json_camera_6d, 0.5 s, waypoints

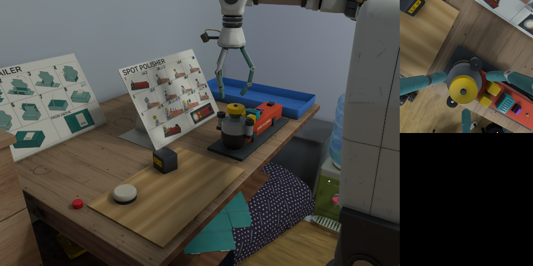R 95 -135 1062, -1 90 44, 56 -36 74, 71, tips 0 -42 199, 36 21 199, -36 21 199. Base. Camera 1297, 0 -90 -44
{"arm": {"position": [0.095, -0.135, 1.062], "rotation": [-0.826, -0.252, 0.504, 0.564, -0.360, 0.744], "gripper": 0.071, "thumb": [0.000, -0.042, 0.199], "index": [0.036, 0.021, 0.199], "middle": [-0.036, 0.021, 0.199]}, "base": [0.000, 0.000, 0.000]}

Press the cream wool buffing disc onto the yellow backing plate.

{"arm": {"position": [-0.048, -0.018, 0.958], "rotation": [-0.821, -0.254, 0.511, 0.571, -0.357, 0.740], "gripper": 0.073, "thumb": [0.000, -0.043, 0.199], "index": [0.037, 0.021, 0.199], "middle": [-0.037, 0.021, 0.199]}, "base": [0.000, 0.000, 0.000]}
